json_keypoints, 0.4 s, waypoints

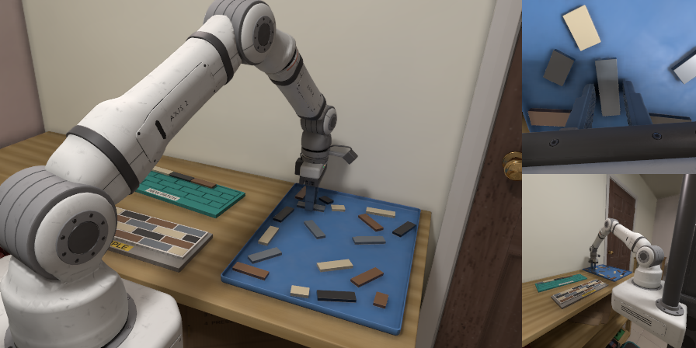R 698 -147 21, 1 -1 -100, -100 -8 0, 31. Base. Camera -263 -399 549, 84 34 -42, 39 -92 4
{"arm": {"points": [697.6, -146.1, 140.9, 723.7, -144.6, 21.0, 672.8, -148.9, 20.8]}, "base": [0.0, 0.0, 0.000]}

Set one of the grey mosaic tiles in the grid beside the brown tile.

{"arm": {"points": [697.9, -146.4, 140.5, 708.6, -146.3, 20.5, 688.6, -148.0, 20.4]}, "base": [-0.1, 0.0, 0.001]}
